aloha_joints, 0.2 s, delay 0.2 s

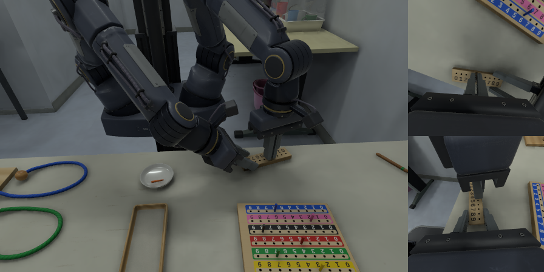R joints -28 59 -4 78 48 46 74, 493 190 19, -10 76 -65, 99 14 0, 34. L joints -42 51 -70 92 31 62 163, 495 244 32, -1 0 -100, 21 -98 0, 3. Torso joints 371. Camera 898 22 409, -80 12 -59, 17 98 -3
[-0.740, 0.890, -1.221, 1.610, 0.547, 1.088, 2.840, 0.03, -0.491, 1.035, -0.076, 1.357, 0.845, 0.808, 1.289, 0.31, 0.371]

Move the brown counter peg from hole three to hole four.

[-0.737, 0.894, -1.217, 1.610, 0.550, 1.086, 2.840, 0.19, -0.478, 1.037, -0.065, 1.360, 0.853, 0.805, 1.272, 0.41, 0.371]
